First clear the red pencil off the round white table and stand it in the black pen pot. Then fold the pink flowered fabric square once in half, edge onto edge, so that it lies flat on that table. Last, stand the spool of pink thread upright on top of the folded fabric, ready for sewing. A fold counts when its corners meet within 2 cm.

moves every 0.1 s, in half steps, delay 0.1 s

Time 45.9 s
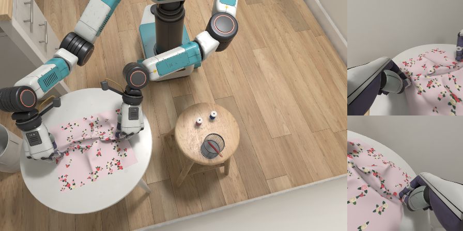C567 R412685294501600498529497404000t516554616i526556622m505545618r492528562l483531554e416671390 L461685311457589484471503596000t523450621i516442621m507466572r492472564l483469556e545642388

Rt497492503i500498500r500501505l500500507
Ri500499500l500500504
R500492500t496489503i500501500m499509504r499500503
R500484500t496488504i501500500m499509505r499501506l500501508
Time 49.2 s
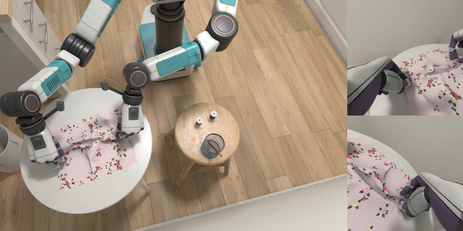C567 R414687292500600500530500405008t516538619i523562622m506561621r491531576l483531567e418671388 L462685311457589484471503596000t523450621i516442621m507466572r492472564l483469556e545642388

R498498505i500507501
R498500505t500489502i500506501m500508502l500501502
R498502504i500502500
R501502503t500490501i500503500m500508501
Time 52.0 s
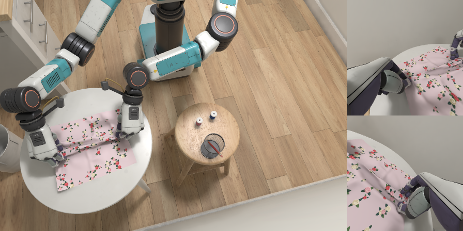C567 R414686294501600497530497405019t515532621i524565623m506566622r491531577l482532568e417672391 L462685311457589484471503596000t523450621i516442621m507466572r492472564l483469556e545642388

R500504500t499495502i500502501
Ri500502501
R502502501t500505499i500498500m500498499r500500499l501500500
Rt501510497i500494498m500494498r500499496l501499497 L500500500
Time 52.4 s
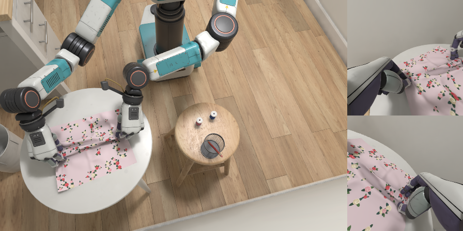C567 R413687294501600496530496405022t515530622i523567623m506567623r491531578l482532570e417672391 L462685311457589484471503596000t523450621i516442621m507466572r492472564l483469556e545642388

Rt501511497m500493498l502499496
Rm500496499r500499496
Rm500498500r500499496l502500496
Rt500502499i499499500m500499500r500499496l501499496
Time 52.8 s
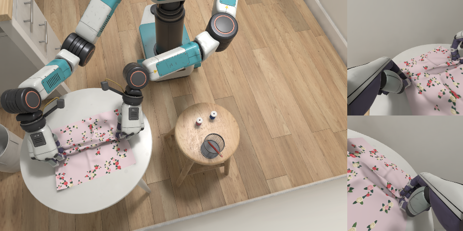C567 R414687294501600497530497405006t516540619i523561621m506561621r492530575l483531566e417673391 L462685311457589484471503596000t523450621i516442621m507466572r492472564l483469556e545642388

R501498498t500502500r500499496
Ri500498500m500498499r500499496l501499496
Rt500502500r500499496l501500496
Ri500498500r500499496
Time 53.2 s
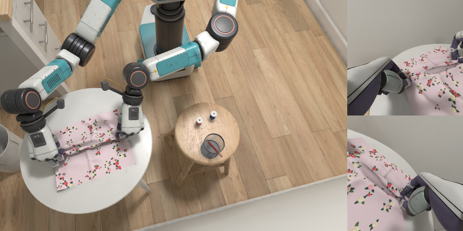C567 R414687293501600497530497405003t516542619i523560621m506560621r492529571l483530562e417672390 L462685311457589484471503596000t523450621i516442621m507466572r492472564l483469556e545642388

R500498500t500502499m500499500r500499496l500500498
Rm500499500r500500496l500500498
Ri500499500
R503498497t500501500i500499500m500499500r500500497 L502498501
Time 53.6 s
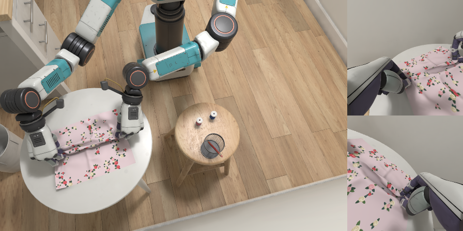C567 R413687294501600497530497405000t516544618i523558621m506559620r492528567l483530558e417672391 L461685311457589484471503596000t523450621i516442621m507466572r492472564l483469556e545642388

Rr500500497
R503498499i500499500m500499500
Rt500501500m500499500r500501498
Rt500502500i500498500
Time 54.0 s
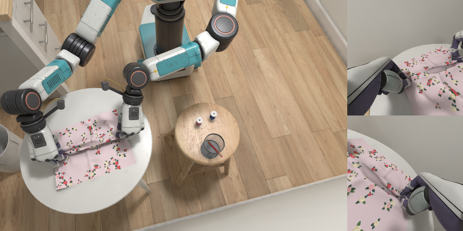C567 R414687293501600497530497405000t516544618i523558622m506558620r492528565l483531556e417672390 L462685311457589484471503596000t523450621i516442621m507466572r492472564l483469556e545642388

R497498503m500499500
Rm500499500
R499498502t500503499i500496499m500497500
Rt500504499
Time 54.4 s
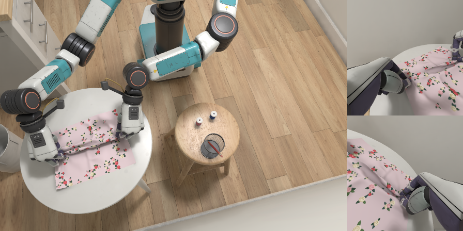C567 R414687293501600497530497405000t516544619i523557622m506556621r492529564l483531556e417672390 L462685311457589484471503596000t523450621i516442621m507466572r492472564l483469556e545642388

hold
Rt500505499i499496499m500498500
R502498501m500497499
Rt500506498i499495499 L500498500
hold
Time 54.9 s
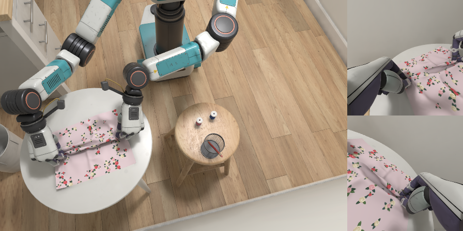C567 R414687293501600497530497405000t516544620i523557622m506555621r492529564l483531556e417672390 L462685311457589484471503596000t523450621i516442621m507466572r492472564l483469556e545642388

R502500501
R500498500m500496499
R497498501 L499498502
hold
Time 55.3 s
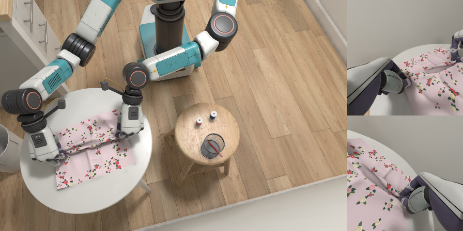C567 R414687293501600497530497405000t516544620i524557622m506555622r492529564l483531556e417672390 L461685311457589484471503596000t523450621i516442621m507466572r492472564l483469556e544642388

hold
Rt500507497
Ri499495498
R503498499
hold
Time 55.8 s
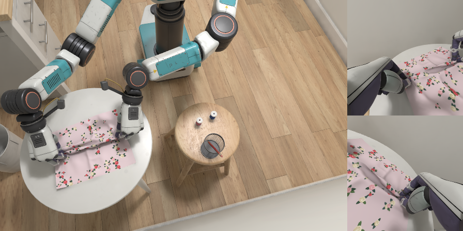C567 R414687293501600497530497405000t516544620i524556622m506555622r492529564l483531556e417672390 L461685311457589484471503596000t523450621i516442621m507466572r492472564l483469556e545642388

R502498501
Ri499495499
hold
hold
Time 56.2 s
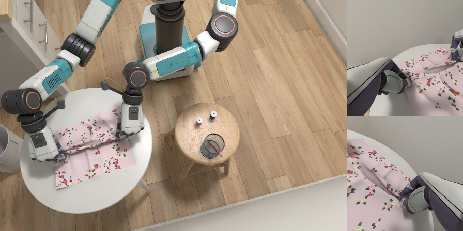C567 R414687293501600497530497405000t516544620i524556621m506555622r492529564l483531556e417672390 L462685311457589484471503596000t523450621i516442621m507466572r492472564l483469556e545643388

hold
Rt500508497
hold
Rm500496498 L500498500
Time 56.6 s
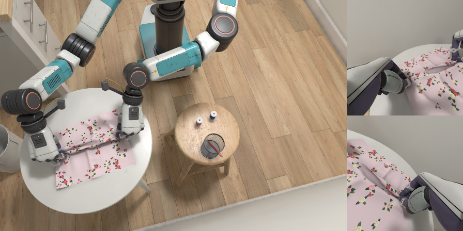C567 R414687293501600497530497405000t516544620i524556621m506555622r492529564l483531556e417672390 L462685311457589484471503596000t523450621i516442621m507466572r492472564l483469556e545643388

hold
R500500500 L500500500
R503498499 L502498501
R503498497 L503498499
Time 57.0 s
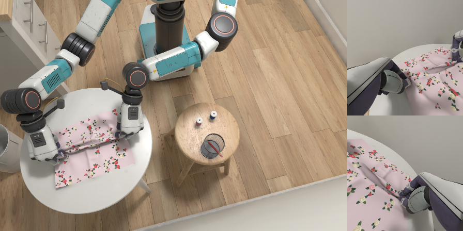C567 R414687294501600497530497405000t516544620i524556621m507555622r492529564l483531556e417672390 L461685312457589484471503596000t523450621i516442621m507466572r492472564l483469556e544643388

R503498499
hold
hold
R497498503 L498498504
hold
